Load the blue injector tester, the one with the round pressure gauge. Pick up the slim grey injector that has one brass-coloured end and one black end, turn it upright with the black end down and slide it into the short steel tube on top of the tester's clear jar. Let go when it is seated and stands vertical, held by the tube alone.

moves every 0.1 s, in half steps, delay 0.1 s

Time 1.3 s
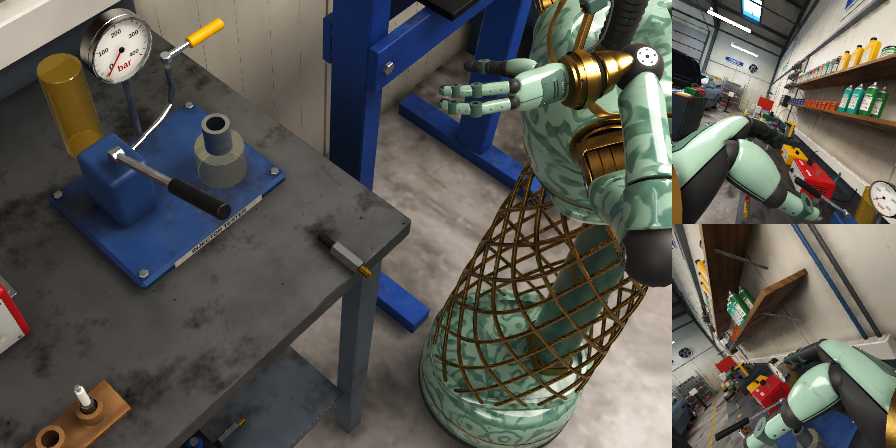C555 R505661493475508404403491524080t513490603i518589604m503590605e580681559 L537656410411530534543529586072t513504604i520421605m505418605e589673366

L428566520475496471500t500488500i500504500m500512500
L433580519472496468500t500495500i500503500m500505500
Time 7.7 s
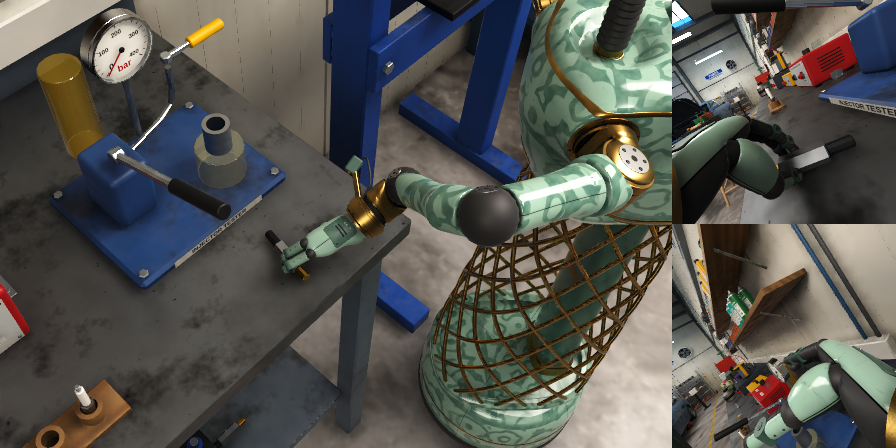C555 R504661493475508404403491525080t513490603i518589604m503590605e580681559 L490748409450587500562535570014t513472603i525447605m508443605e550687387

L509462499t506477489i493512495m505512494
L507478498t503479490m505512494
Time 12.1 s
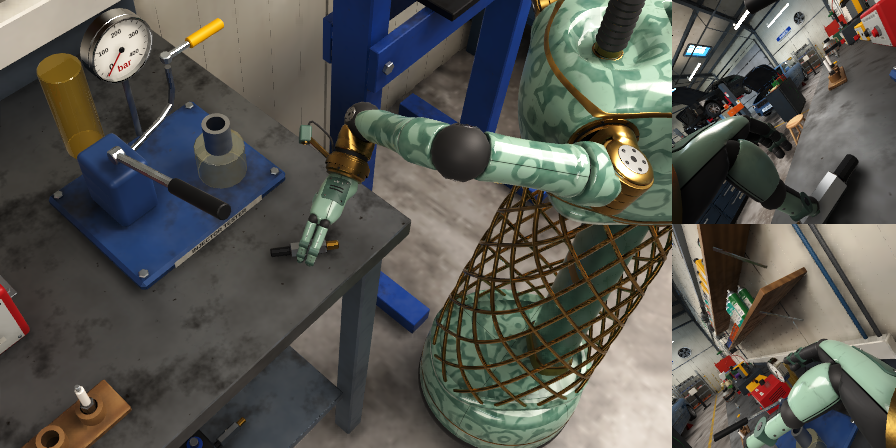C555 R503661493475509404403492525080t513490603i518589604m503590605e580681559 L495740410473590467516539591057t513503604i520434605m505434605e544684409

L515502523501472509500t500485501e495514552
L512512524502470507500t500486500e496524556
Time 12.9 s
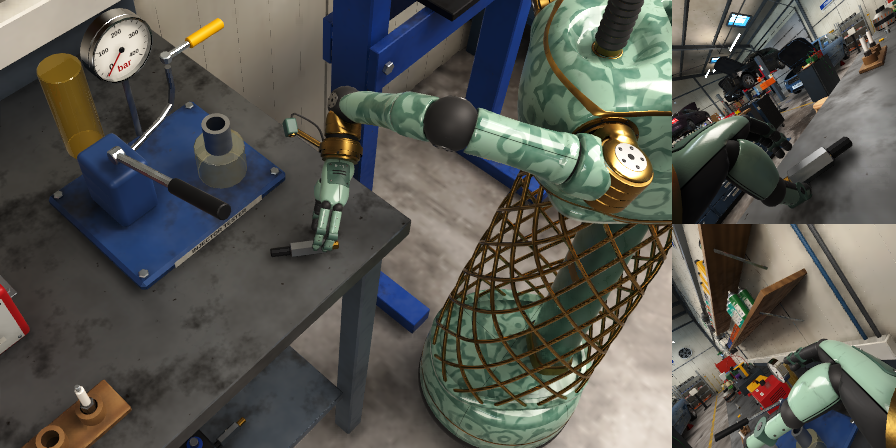C555 R504661494475508404403491524080t513490603i518589604m503590605e580681559 L498745419477589460485538591042t513488605i520434605m505434605e543690426

L503500497500500500500
hold
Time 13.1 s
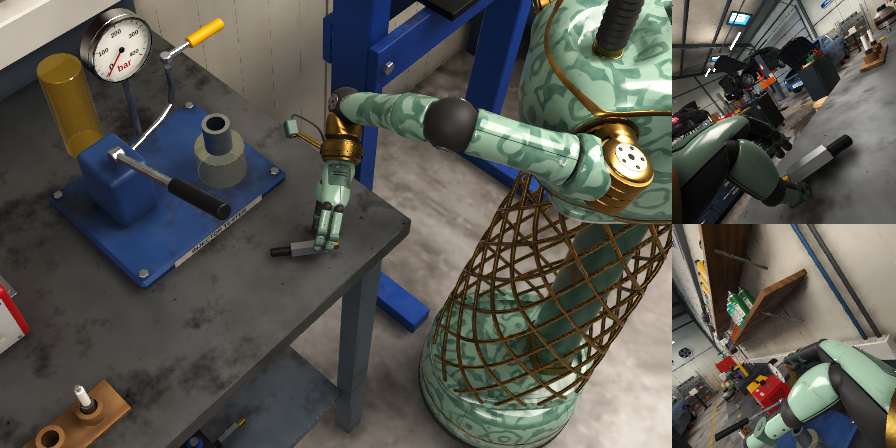C555 R504661493475508404403491524080t513490603i518589604m503590605e580681559 L499745419477589460485537591042t513488605i520434605m505434605e543690426

hold
L502514494t499497500i500504500m500504500
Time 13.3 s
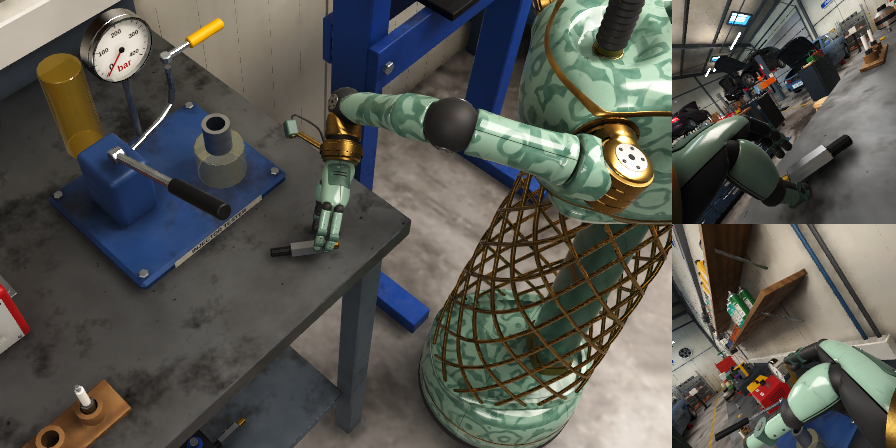C555 R504661493475508404403491524080t513490603i518589604m503590605e580681559 L499745419477589460485538591042t513488605i520434605m505434605e543690426

L499526491t499496500i500505500m500505500
L499522491i500505500m500505500
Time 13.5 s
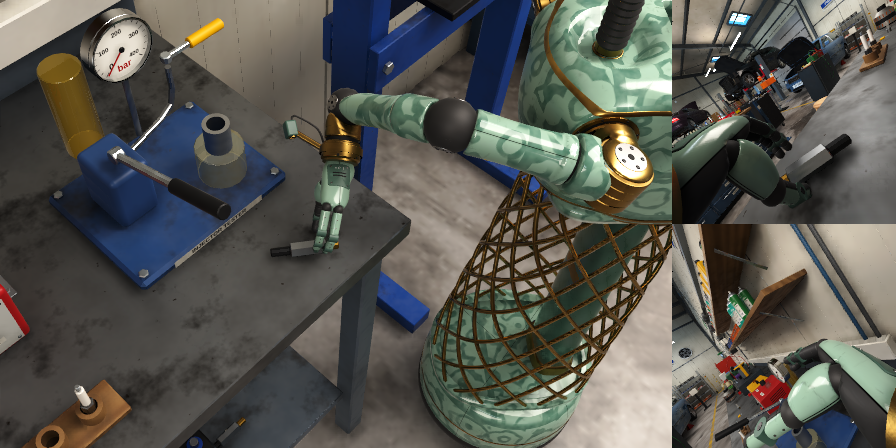C555 R504661494475508404403491524080t513490603i518589604m503590605e580681559 L498746418477589460485538591041t513488605i520434605m505434605e543691426

L501520492t500497500i500505500m500505500
L500520489t499497500i500505500m500505500
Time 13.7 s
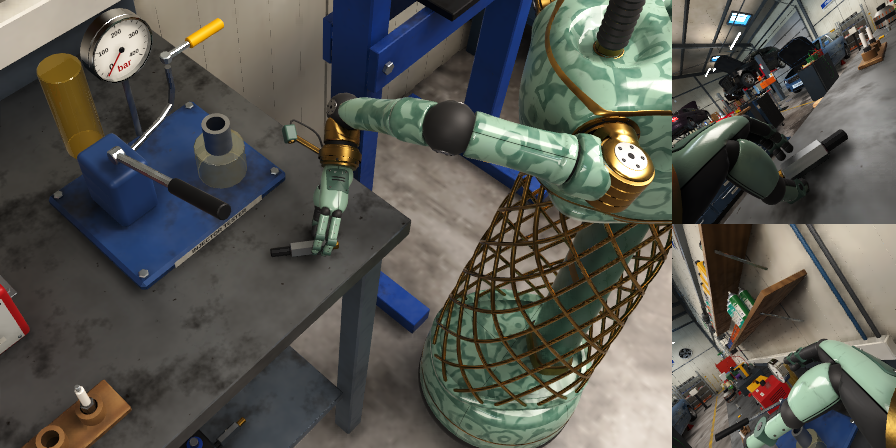C555 R505661494475508404403491525080t513490603i518589604m503590605e580681559 L498748418477589460485537591032t514483604i520438605m505438605e543693426

R497502490 L498520489i500505500m500505500
Lt498500501i500505500m500505500
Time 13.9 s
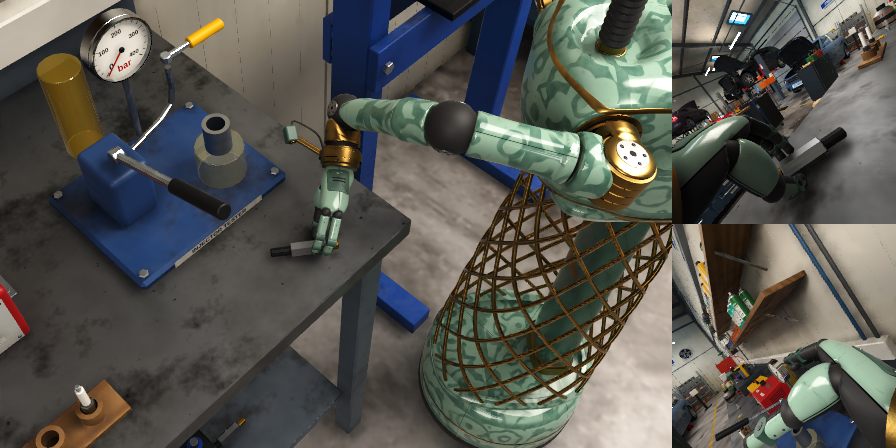C555 R505661494475508404403491524080t513490603i518589604m503590605e580680559 L498748419476589460485537592025t515478603i520441605m505441605e542694426

Lt497502502i500505500m500499500
L503514493t498503501i500502499m500502499
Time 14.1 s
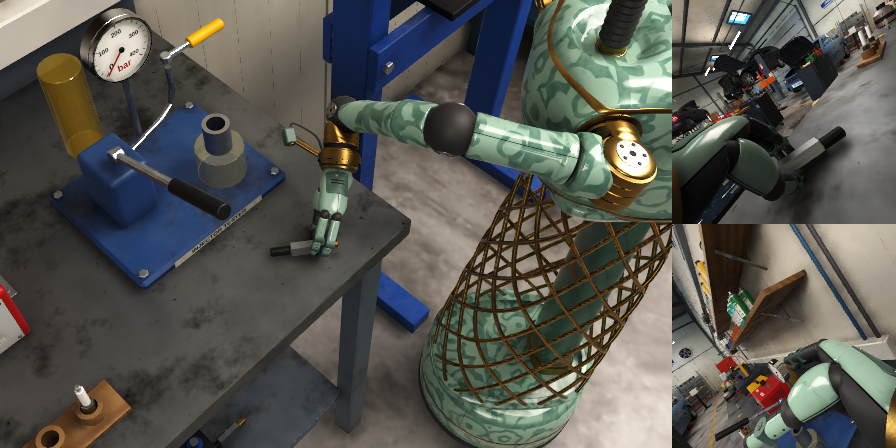C555 R505661494475508404403491524080t513490603i518589604m503590605e580680558 L498749418477589460485537592019t515474602i520443605m505443606e542694426

Lt499495499i499506498m500507497
Lt499486495i498511496m499512495
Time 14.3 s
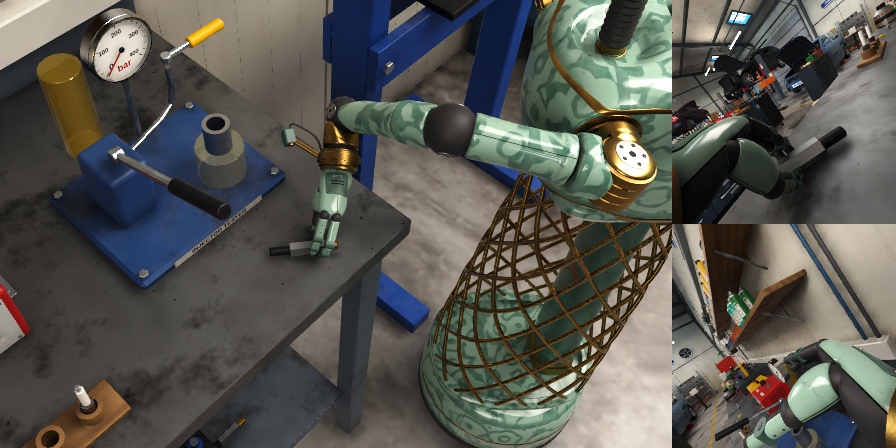C555 R505661494475508404403491524080t513490603i518589604m503590605e580680558 L498749418477589460485537591018t515473603i520443606m506441606e542694426

L503512493t500484494i498513496m499513495
Lt499484494i498513496
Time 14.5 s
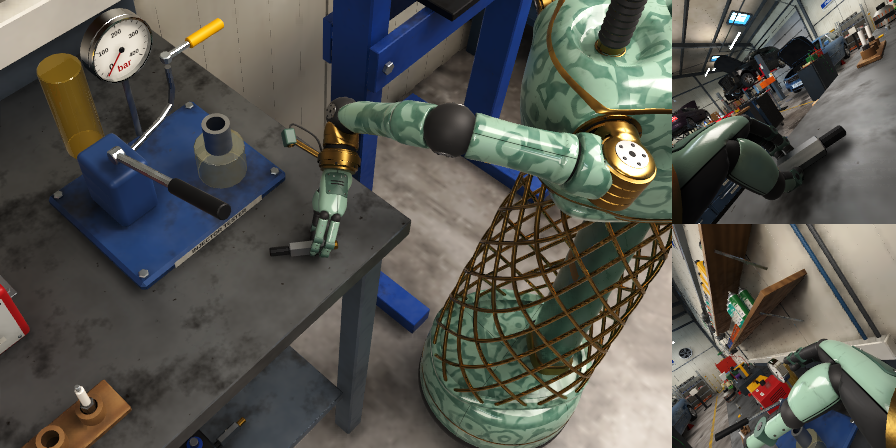C555 R504661494475508404403491524080t513490603i518589604m503590605e580680558 L498749418477589460485537591016t516472602i520443605m506443605e542694426

hold
hold
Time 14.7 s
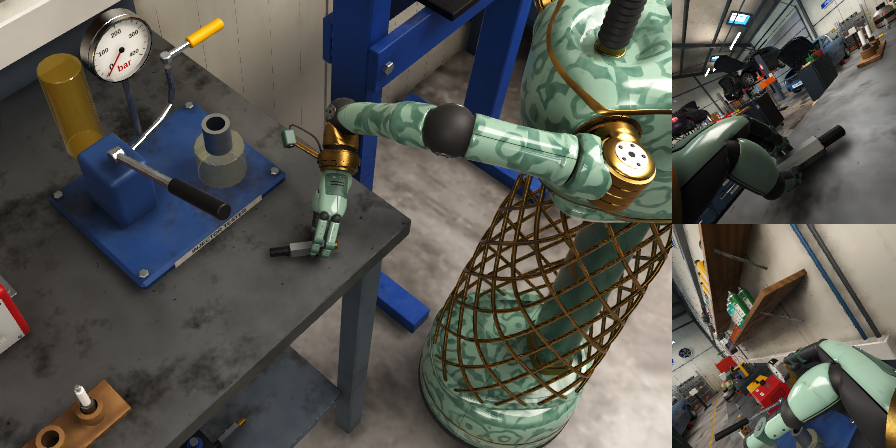C555 R504661494475508404403491524080t513490603i518589604m503590605e580680558 L498749418477589460485538591015t516471602i520443605m505443605e542694426

L504506495t499486495
L504502495
L504498495t499487496i499512497m500511497
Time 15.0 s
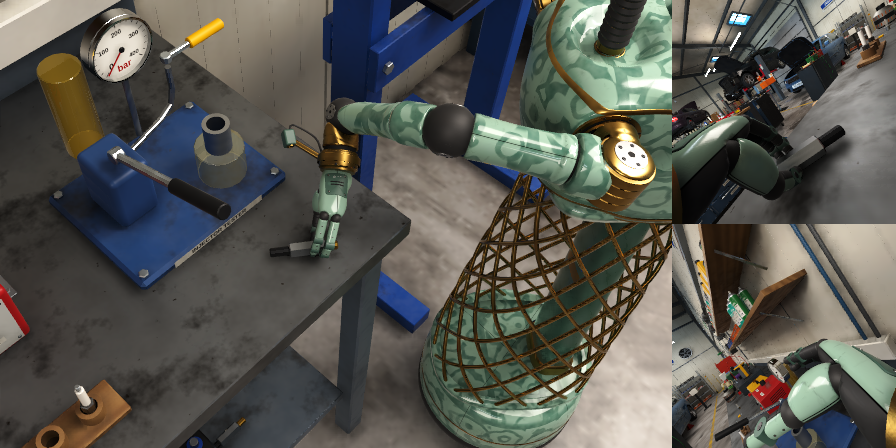C555 R504661494475508404403491524080t513490603i518589604m503590605e580680558 L498749418477589460485538591015t515471602i519443605m505443605e542694426

L506490496i499511497
L507480498
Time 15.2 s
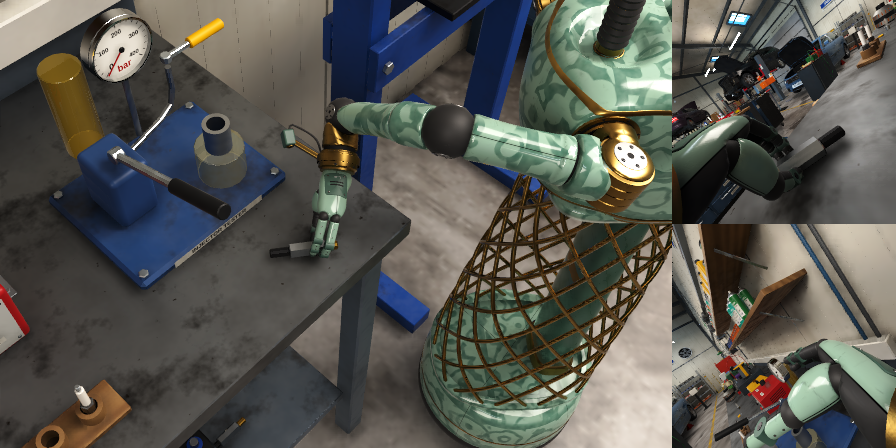C555 R504661493475508404403491524080t513490603i518589604m503590605e580680559 L497749417477589460485538591016t515472602i519444605m505444605e542694426

L506468500t500490497i500505499m499505498
L507462503i500504499
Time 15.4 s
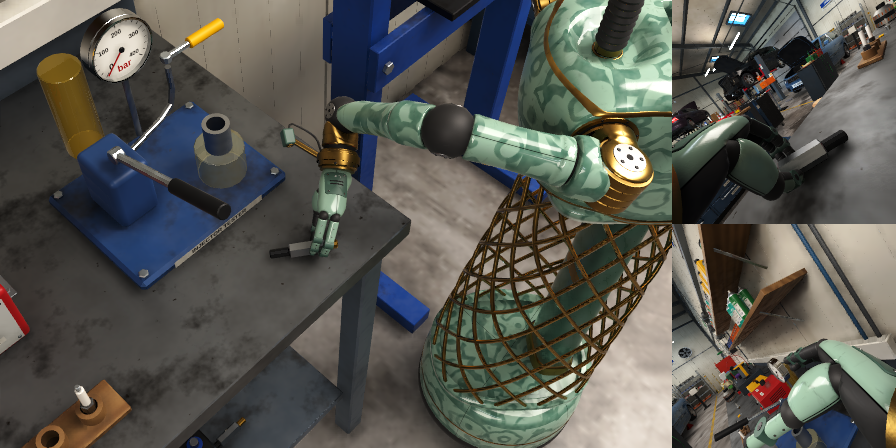C555 R504661493475509404403491524080t513490603i518589604m503590605e580681559 L498747417477589460485537592016t514474603i519446605m506445605e543692425

R508500497 L506464500
L505478498t501488496
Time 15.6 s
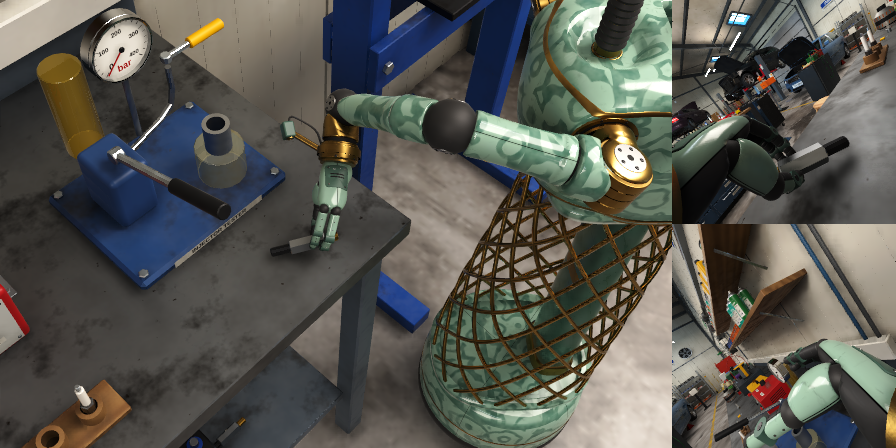C555 R504661494475508404403491524080t513490603i518589604m503590605e580681559 L498743418477589460485537591017t514474603i520446605m505445605e543689425

Lt501486495i499506498m500506497
Lt501484494i499507498m500508497
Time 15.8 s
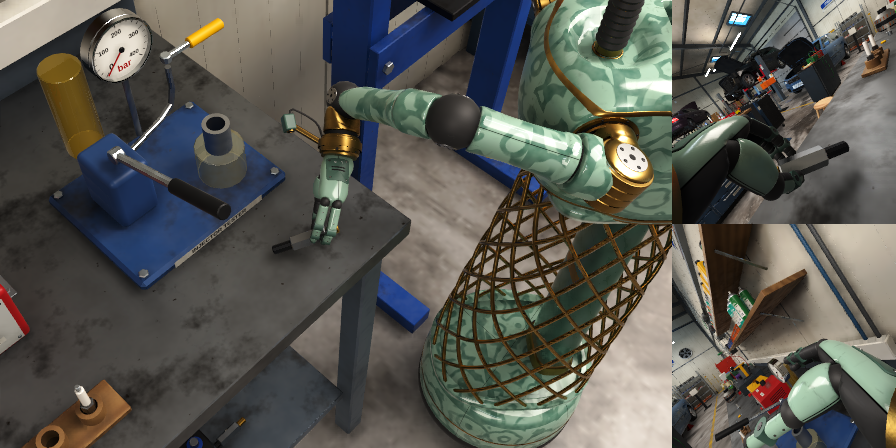C555 R505661494475508404403491524080t513490603i518589604m503590605e580681559 L498741418477589460485538591017t514474603i520446605m505445605e544688425

Lt502483494
Lt502481493i499509497m500510497
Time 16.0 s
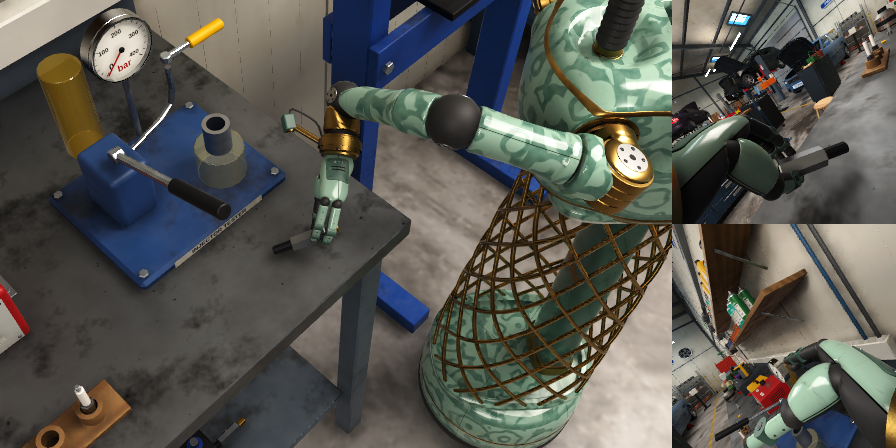C555 R504661493475508404403491524080t513490603i518589604m503590605e580681559 L498741418477589460485538591016t514474603i520446605m505445605e544688425

hold
L507498498
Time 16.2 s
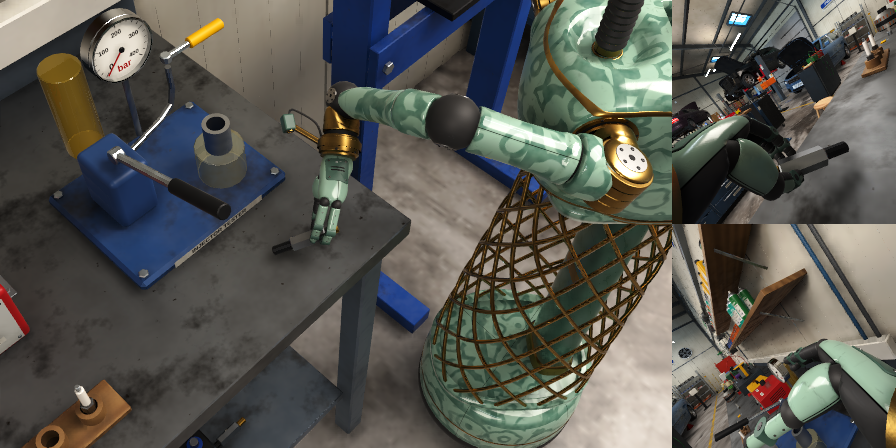C555 R504661493475508404403491524080t513490603i518589604m503590605e580681559 L498741418477589460485538591016t514474603i520446605m505445605e544688425

hold
hold
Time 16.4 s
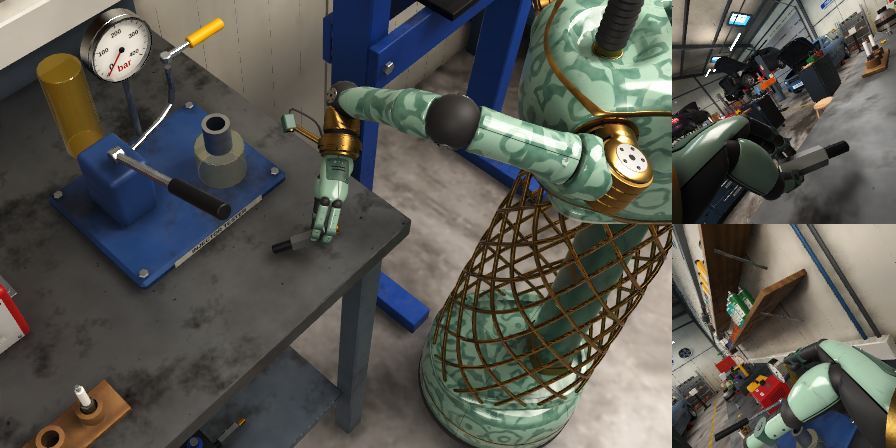C555 R504661494475508404403491524080t513490603i518589604m503590605e580681559 L498741418477589460485538591016t514474603i520446605m505445605e544687425

hold
L503492499493510497500
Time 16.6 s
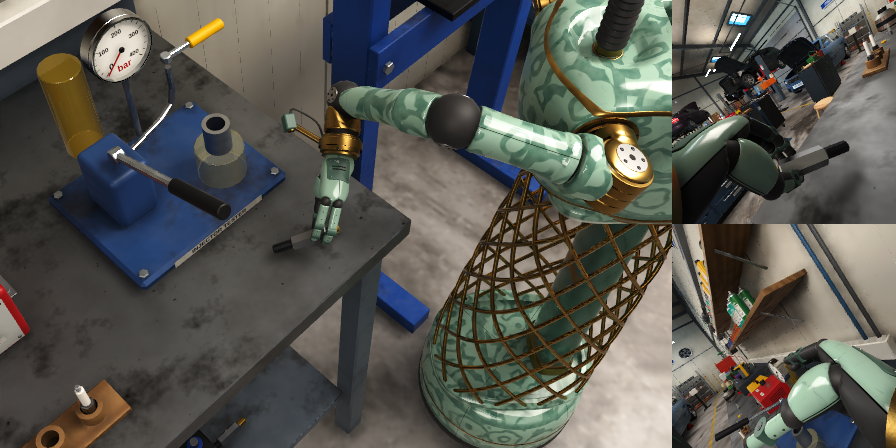C555 R504661493475508404403491524080t513490603i518589604m503590605e580681559 L498741418477589460485538591016t514474603i520446605m505445605e544687425

L502482501485520494500
R505500498 L501474503479528492500
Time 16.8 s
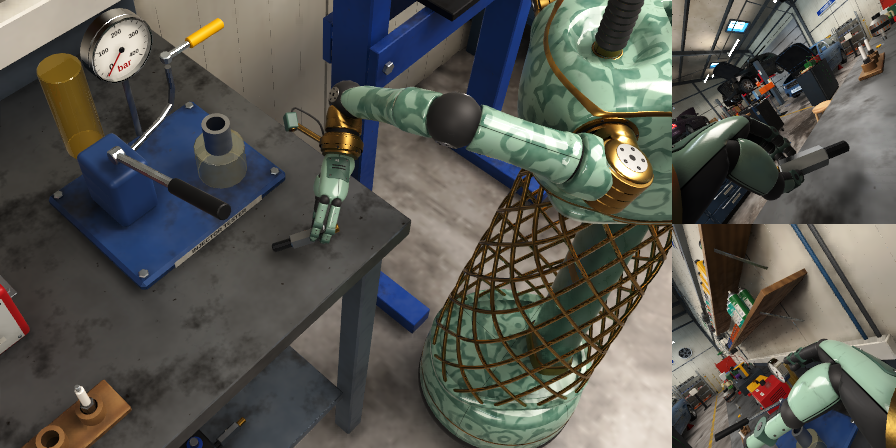C555 R504661493475508404403491524080t513490603i518589604m503590605e580681559 L498739418477588458490541591016t514474603i520446605m505445605e544687425

L499470504475536488500
L496468505471540487500
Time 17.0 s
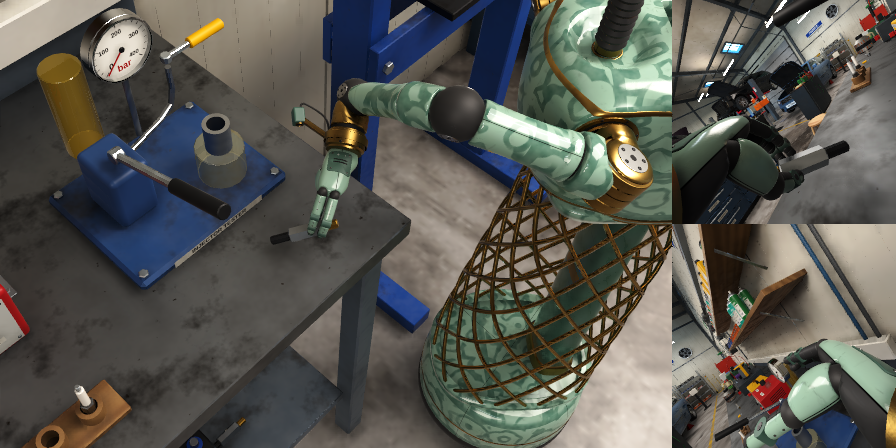C555 R504661494475508404403491524080t513490603i518589604m503590605e580681559 L497736418475585453503549587016t514474603i520446605m505445605e545685426

L493466506471540487500
L493466508471540487500
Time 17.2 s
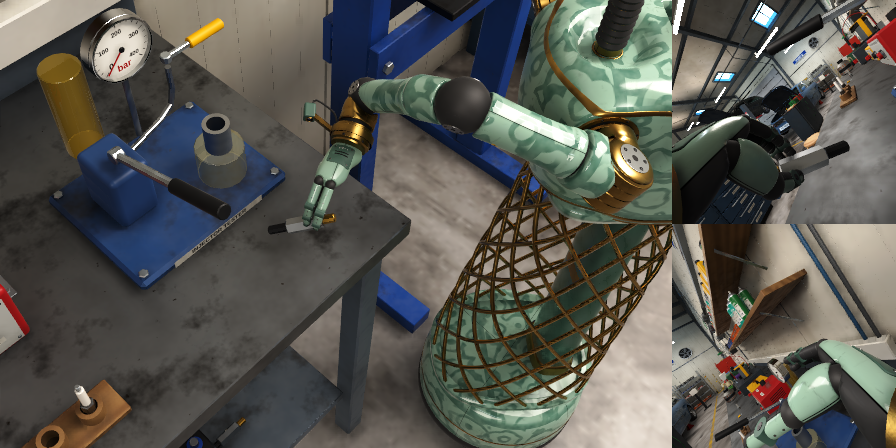C555 R504661494475508404403491524080t513490603i518589604m503590605e580681559 L496733419471580448519558579016t514474603i520446605m505445605e546682426

L492466510470540489500
L490466509470540489500
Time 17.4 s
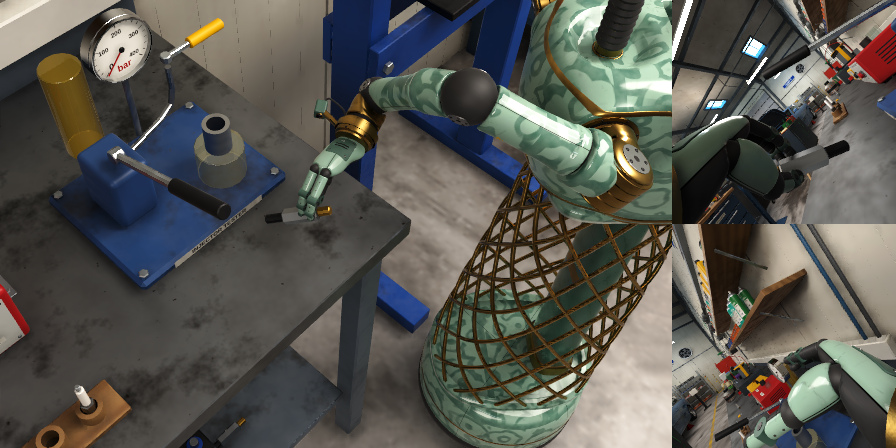C555 R504661494475508404403491524080t513490603i518589604m503590605e580681559 L495729420467576444533565568016t514474603i520446605m505445605e547678427

L490466509471540487500
L489466511469540486500
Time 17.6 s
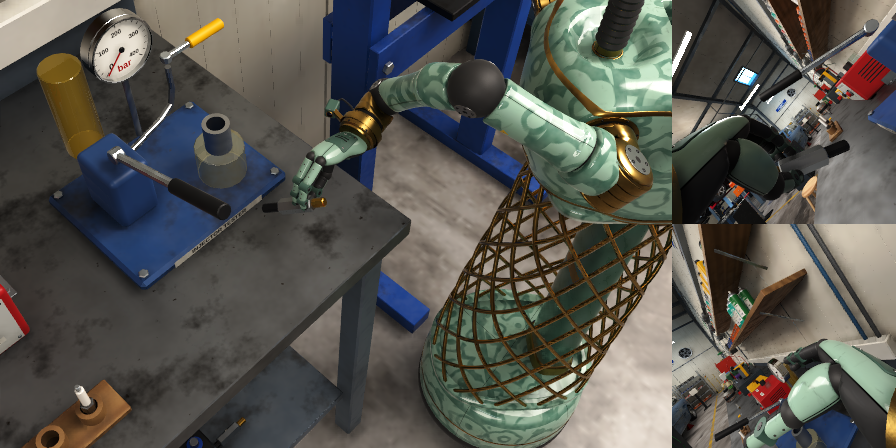C555 R504661494475508404403491524080t513490603i518589604m503590605e580681559 L493725421461571441546570554016t514474603i520446605m505445605e549675427

L487464512471540487500t503481493i498509498
L487464512471540487500
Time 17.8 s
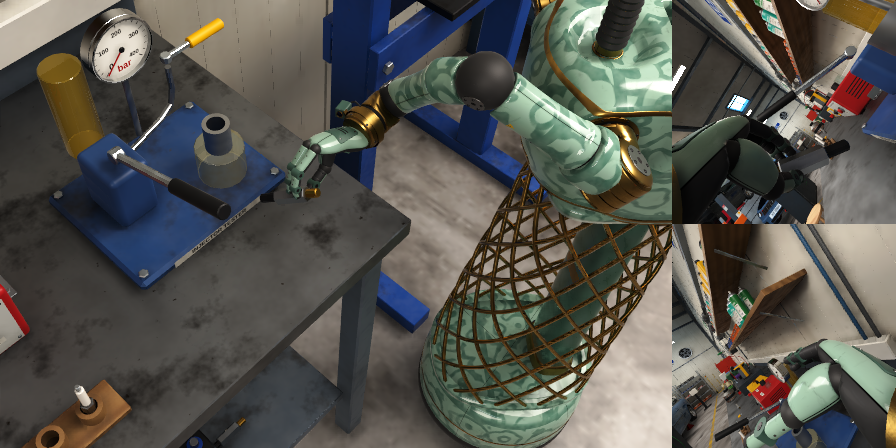C555 R504661494475508404403491524080t513490603i518589604m503590605e580681559 L491721423456566439557573537016t514474603i520446605m505445605e551672427

L486466514471540487500
L484468515470540489500
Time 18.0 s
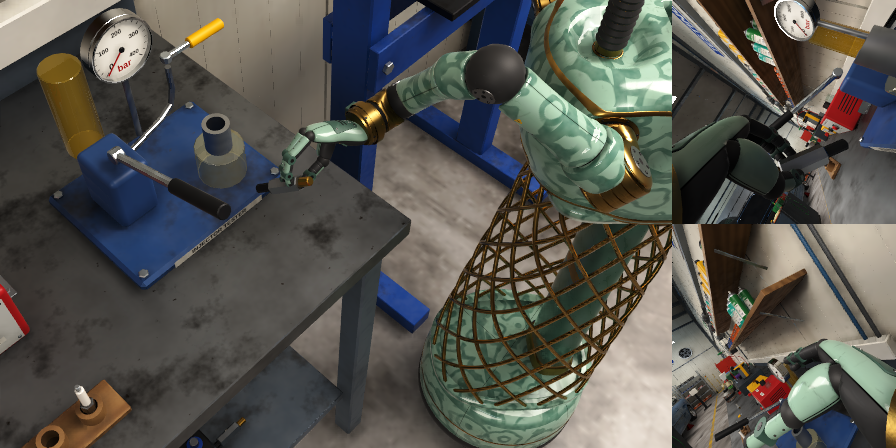C555 R504661494475508404403491524080t513490603i518589604m503590605e580681559 L489717424450561439566573519016t515474603i519446605m505446605e554668426

L482468514470540489500
L481466516471540487500
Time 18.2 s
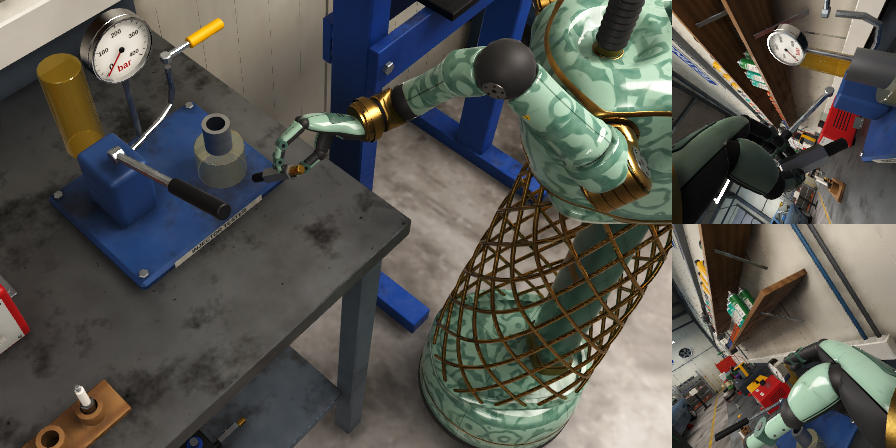C555 R504661494475508404403491524080t513490603i518589604m503590605e580681559 L487713427443557441571571500015t516474603i519446605m505446605e556665425

L482466519471540487500
L480468518471540487500
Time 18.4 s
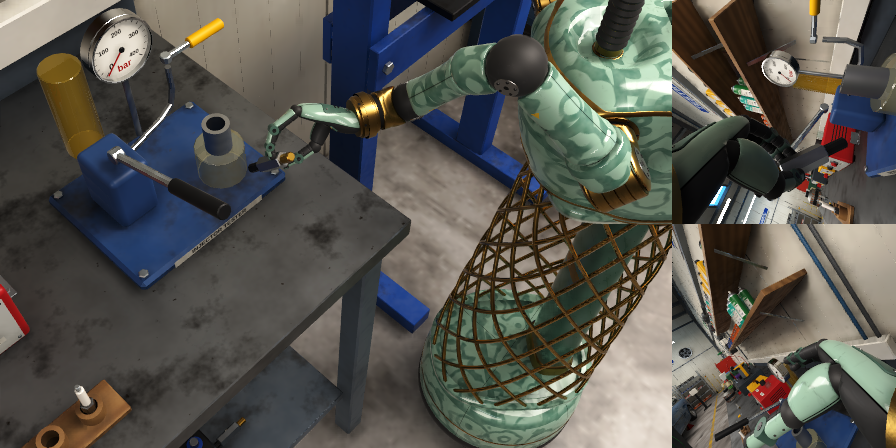C555 R504661494475508404403491524080t513490603i518589604m503590605e580681559 L484710429437554444573566481015t516474603i519445605m505446605e558661423

L479470520471540487500
L477470521471540487500
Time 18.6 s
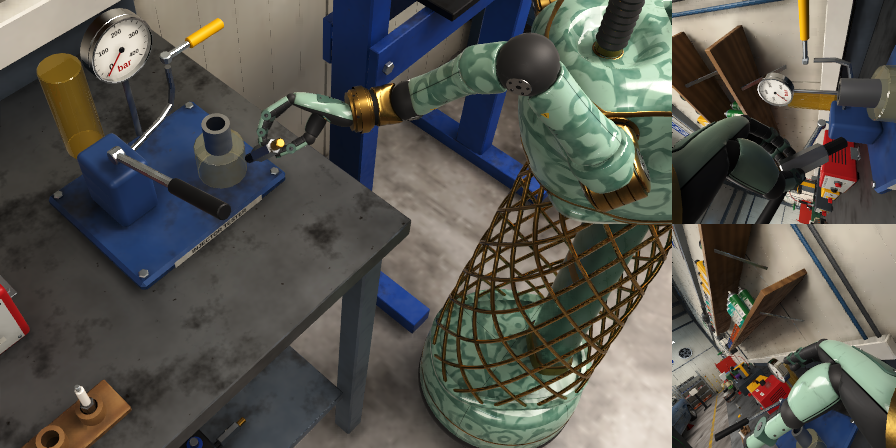C555 R504661494475508404403491524080t513490603i518589604m503590605e580681559 L481706431432551448572558463015t516474603i519445606m505446605e561659421

L476470523471540487500
L475472525473542487500
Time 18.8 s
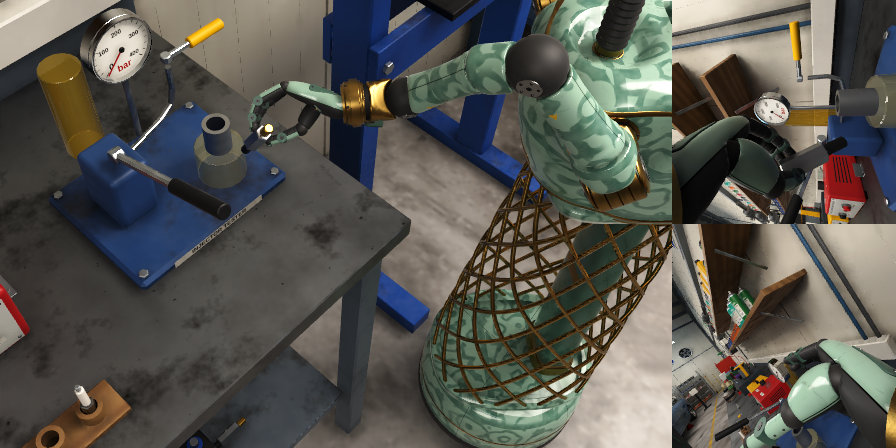C555 R504661494475508404403491524080t513490603i518589604m503590605e580681559 L478703434427549453568549445015t516474603i519445606m505446605e563657419

L473476526473542487500
L472478528471540487500t500481493
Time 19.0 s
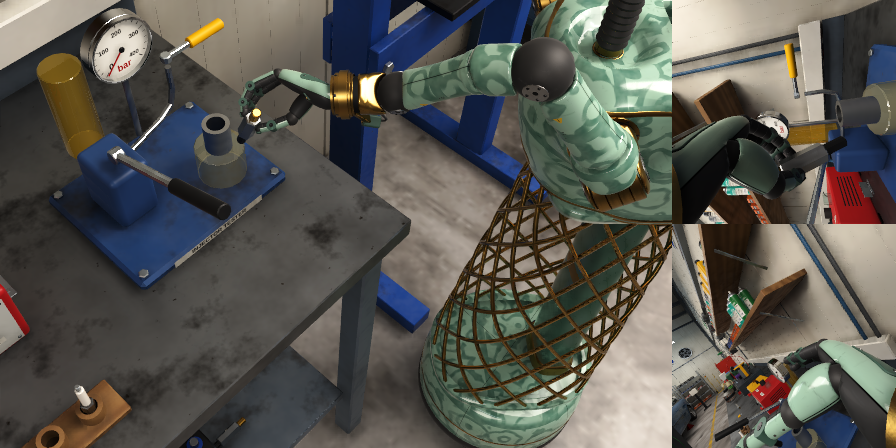C555 R504661494475508404403491524080t513490603i518589604m503590605e580681559 L475700438422548460560539430015t516473603i519445606m505446605e564656416

L471482530470540489500
L471486532471542487500
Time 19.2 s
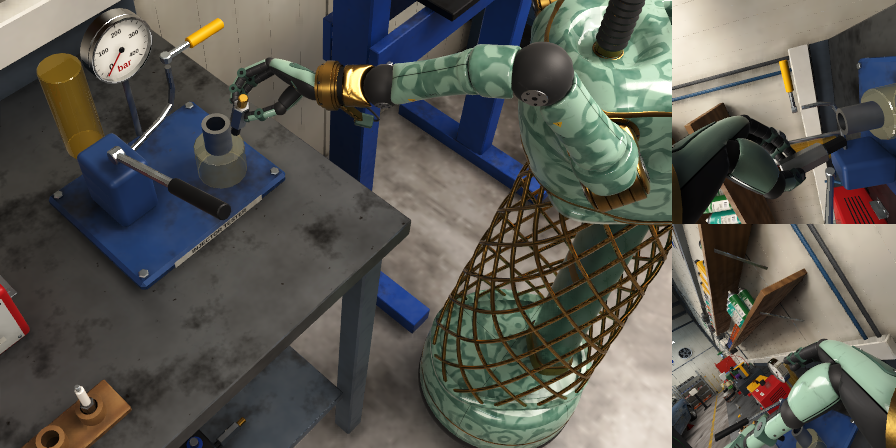C555 R504661493475508404403491524080t513490603i518589604m503590605e580681559 L471698441419548466550527418015t516473603i519445606m505446605e563656415

L471490532473540487500
L475494527476534489500
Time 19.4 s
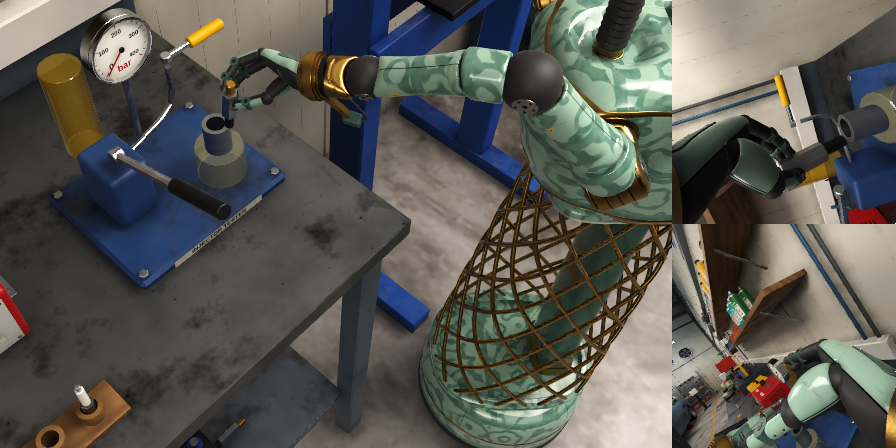C555 R504661494475508404403491525080t513490603i518589604m503590605e580681559 L467696445417549474537515408015t516473603i519445606m505446605e561659414

L478500524480528490500t499481493
L483506521489516496500
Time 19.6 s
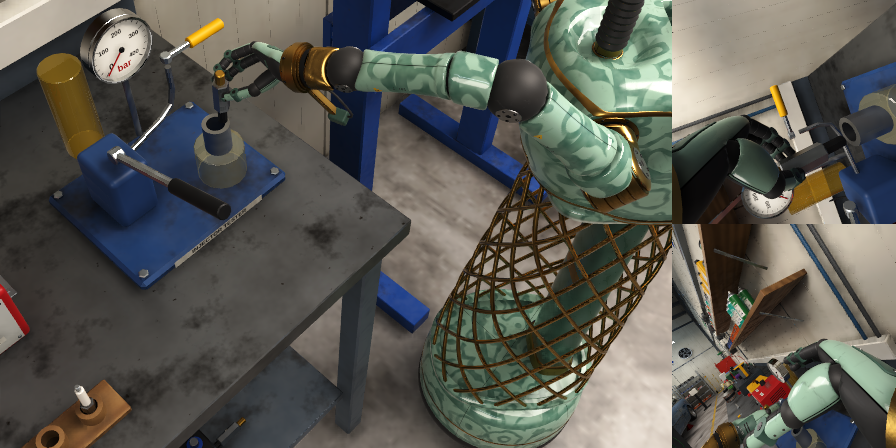C555 R504661494475508404403491525080t513490603i518589604m503590605e580681559 L464696448416550479527505404015t516473603i519445606m505446605e557662414

L487510518
L494506510
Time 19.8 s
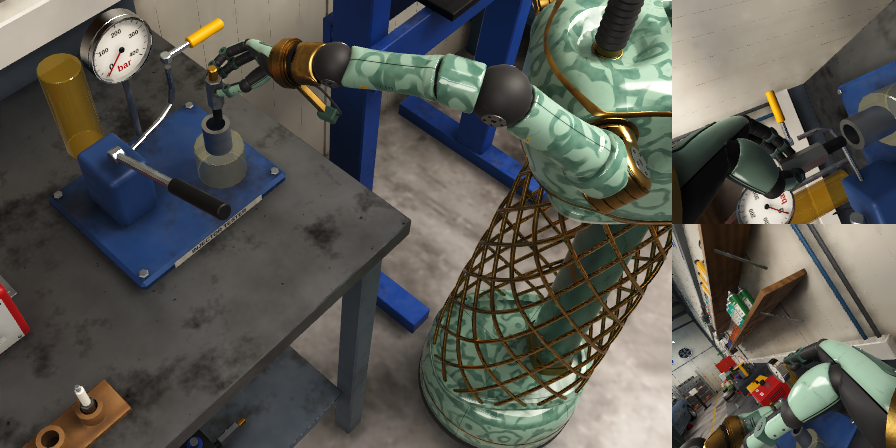C555 R504661494475508404403491524080t513490603i518589604m503590605e580681559 L462697451416551482522501402015t516473603i519445606m505446605e554666415

hold
L505498498
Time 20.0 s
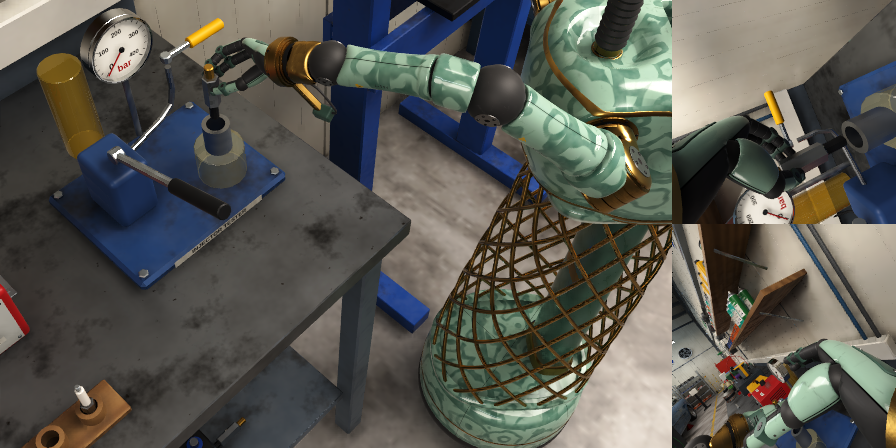C555 R504661494475508404403491524080t513490603i518589604m503590605e580681559 L460698452416551482522501402015t516473603i519445606m505446605e553667417

hold
L505500498500500500500
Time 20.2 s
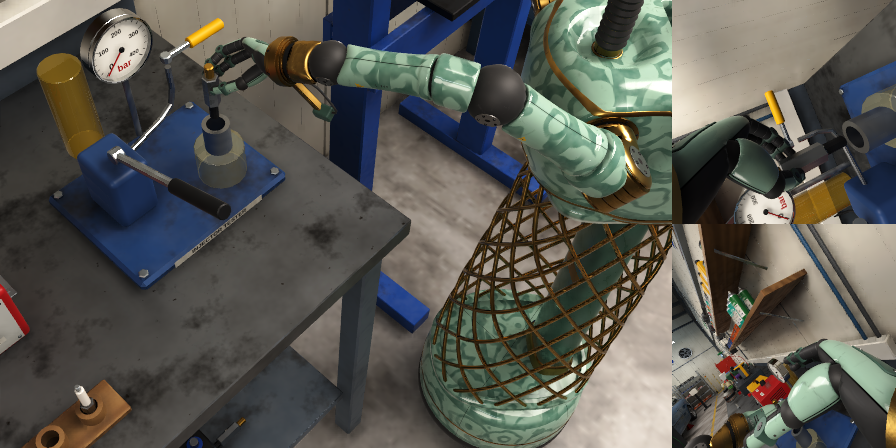C555 R504661494475508404403491524080t513490603i518589604m503590605e580681559 L461698452416550482522502403015t516473603i519445606m505446605e552667417

L503508499495500496500t498481492i500510497
L501518498492500493500
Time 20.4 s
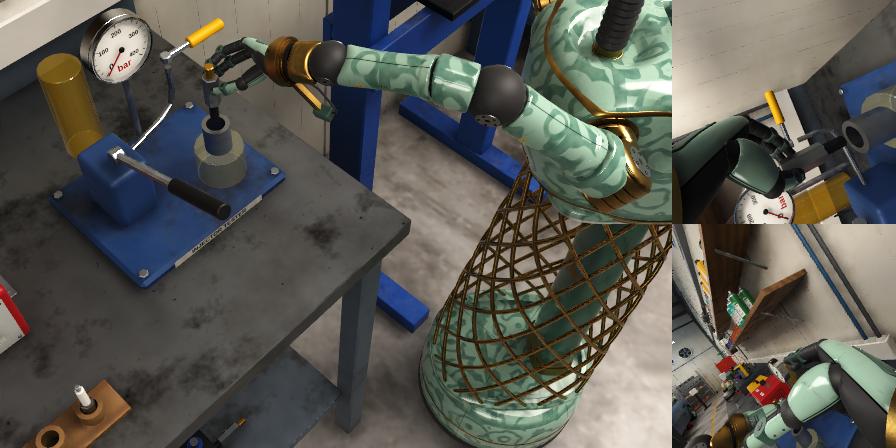C555 R504661493475508404403491524080t513490603i518589604m503590605e580681559 L461698452416551481522501402015t516473603i519445606m505446605e552667417

L503526499
L505530498
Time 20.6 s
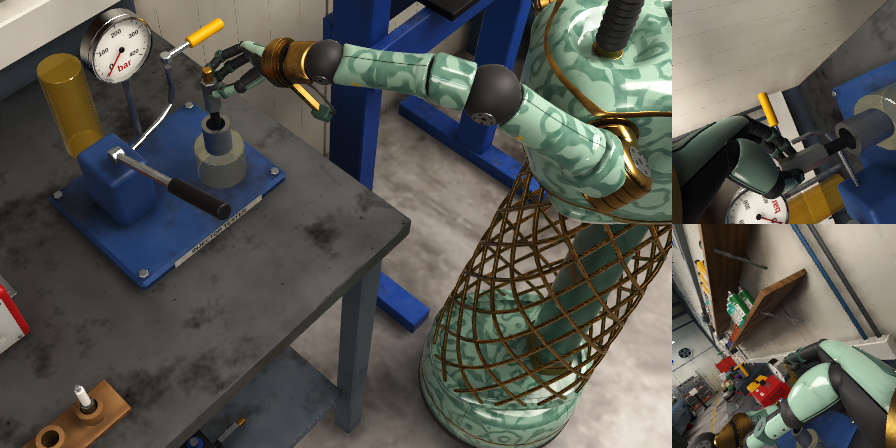C555 R504661494475508404403491524080t513490603i518589604m503590605e580681559 L460701452417553480522497403015t515473603i521445606m505445606e552669419

L506530496
L506526496500500500500
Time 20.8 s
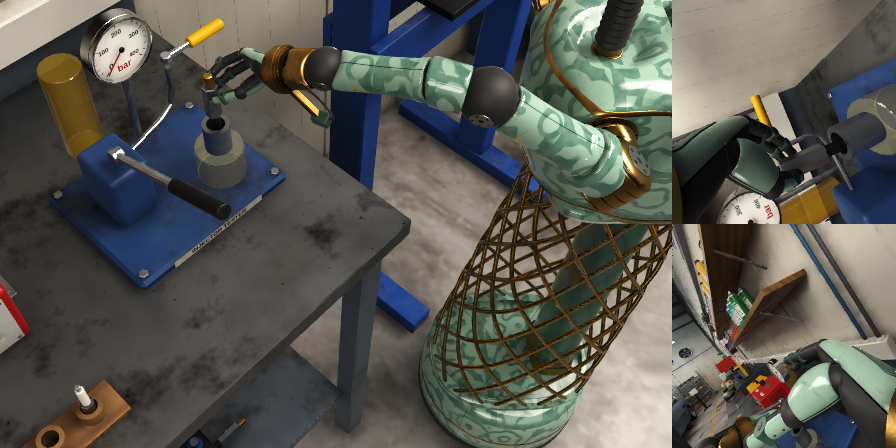C555 R504661494475508404403491524080t513490603i518589604m503590605e580681559 L460704452417553480522497402015t515473603i521445606m505445606e551669418

L505514498
L505504498
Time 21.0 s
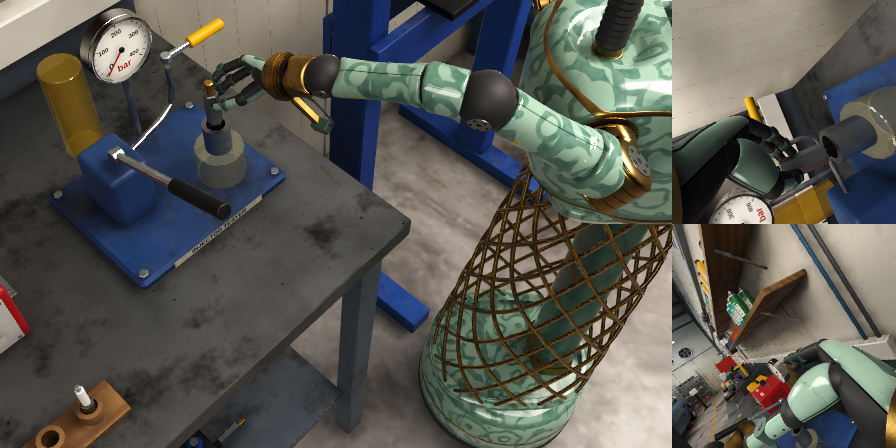C555 R504661493475508404403491524080t513490603i518589604m503590605e580681559 L460707452418553480522497403015t514473603i521445606m505445606e550670418

hold
hold
hold
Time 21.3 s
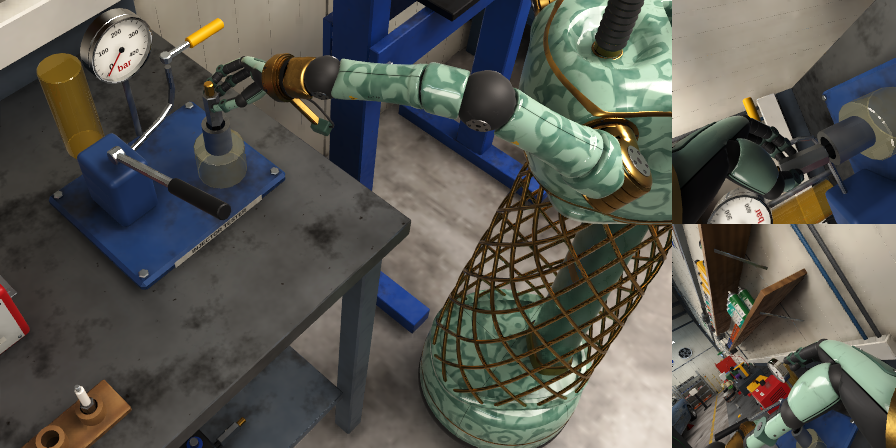C555 R504661494475508404403491524080t513490603i518589604m503590605e580681559 L460707452417553480522497403015t514473603i521445606m505445606e550670418

L505502498505500498500
L505504498510500497500
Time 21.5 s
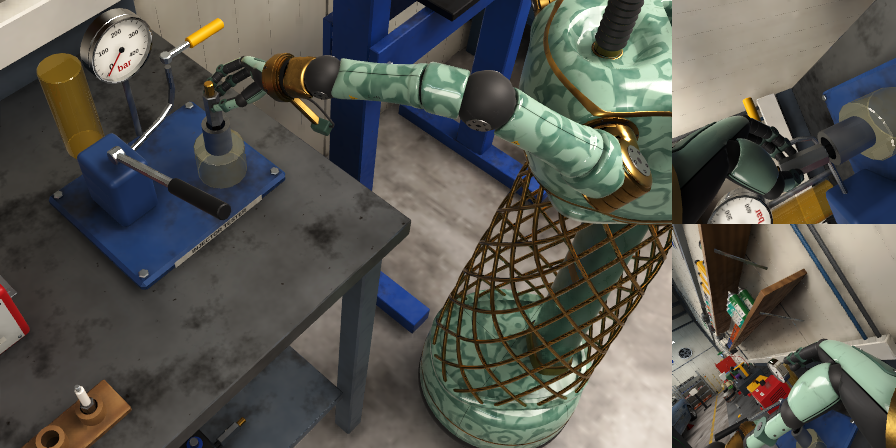C555 R504661494475508404403491524080t513490603i518589604m503590605e580681559 L460707452418553480522497402015t514473603i521445606m505445606e550670418

L506508496509500499500
L506510496
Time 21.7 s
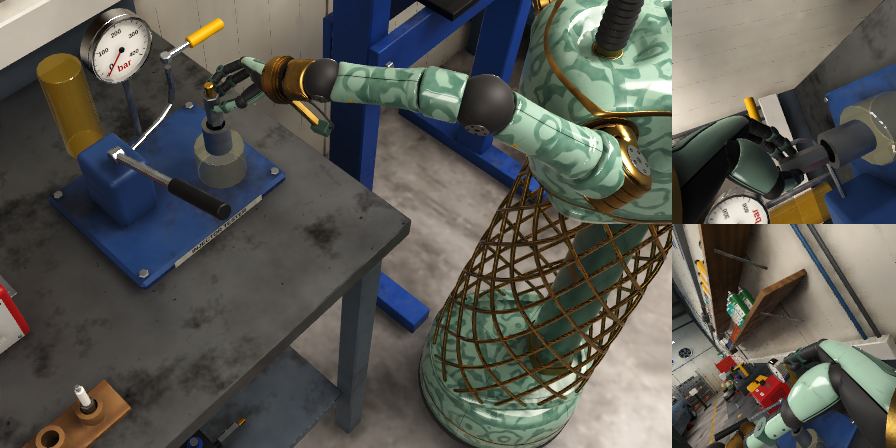C555 R504661494475508404403491524080t513490603i518589604m503590605e580681559 L460708452418555482522501402015t514473603i521445606m505445606e550671417

L505510498
L506510500t501481492i498509497
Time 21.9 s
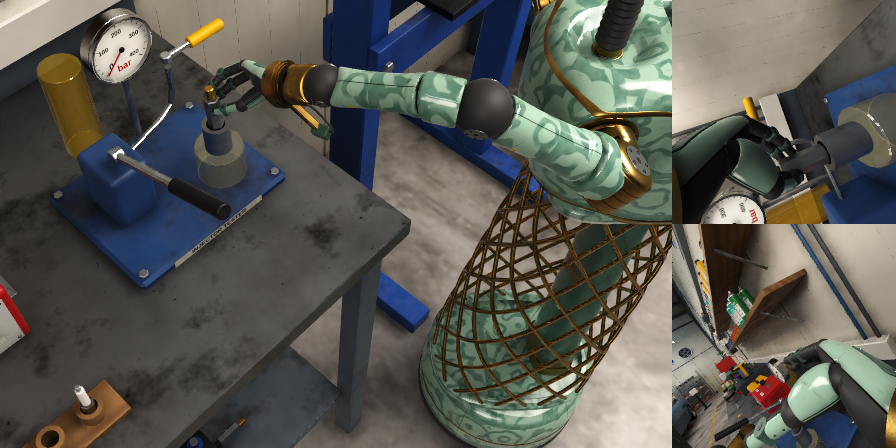C555 R504661493475508404403491524080t513490603i518589604m503590605e580681559 L460709452418555483522502402015t514473603i521445606m505445606e549672415

L507512498
L504516495
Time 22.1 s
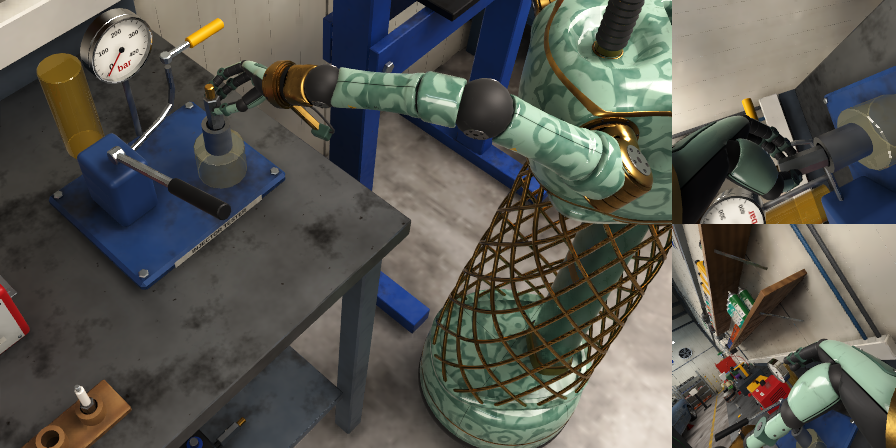C555 R505661494475508404403491524080t513490603i518589604m503590605e580681559 L460710453418554483522502402015t513472603i520445606m505444606e549672415

L502498494
Lt505483493i499510497m500514495
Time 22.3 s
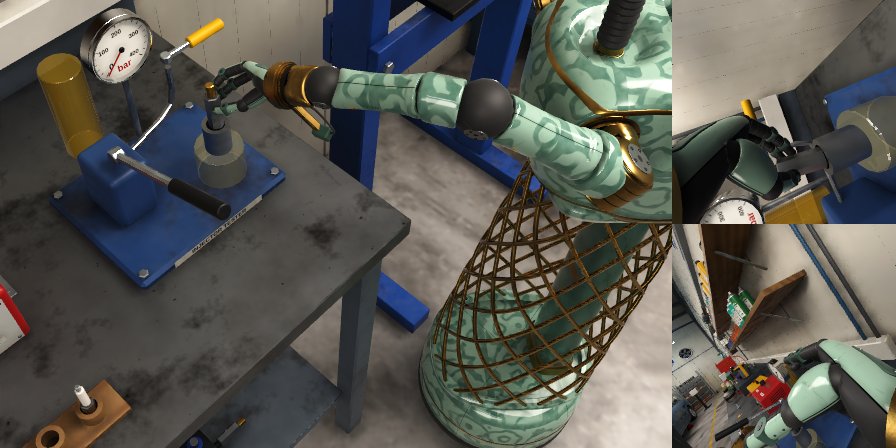C555 R505661494475508404403491524080t513490603i518589604m503590605e580681559 L460710453418554483522502402015t511471602i520445606m505443606e549672415

hold
hold
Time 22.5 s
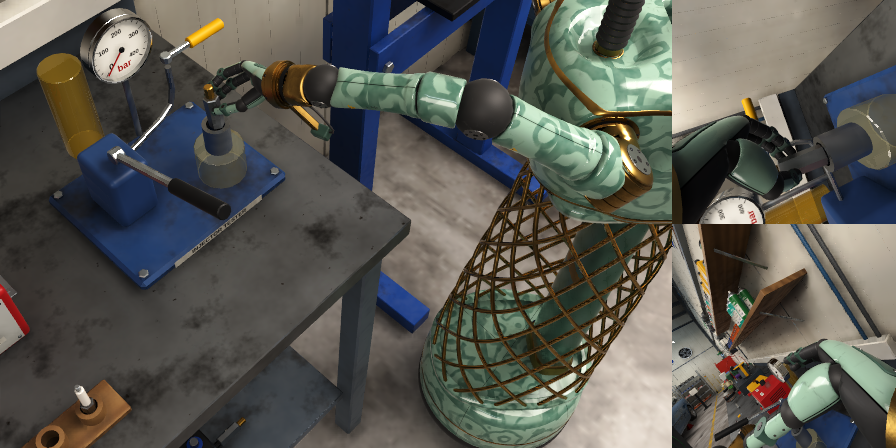C555 R504661493475508404403491524080t513490603i518589604m503590605e580680559 L460710452418555483522502402015t513472603i520445606m506443606e549672415

hold
hold
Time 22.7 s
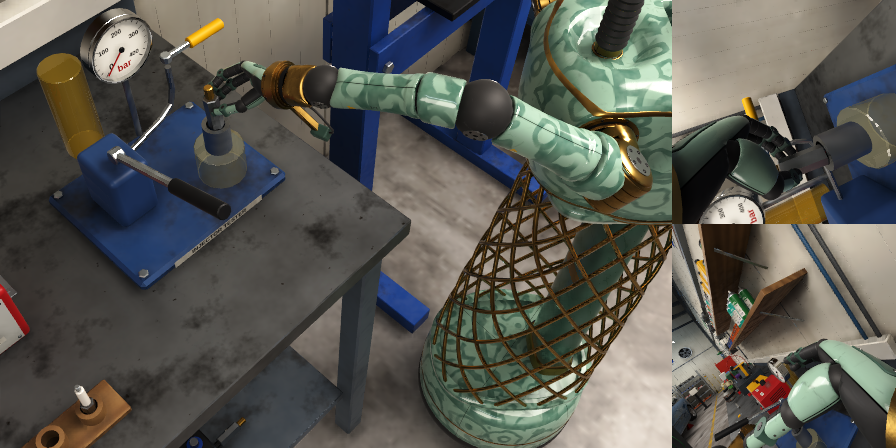C555 R504661493475508404403491524080t513490603i518589604m503590605e580681559 L460709452418555483522502402015t514472603i521445606m506444606e549672415

hold
L504498500503500499500
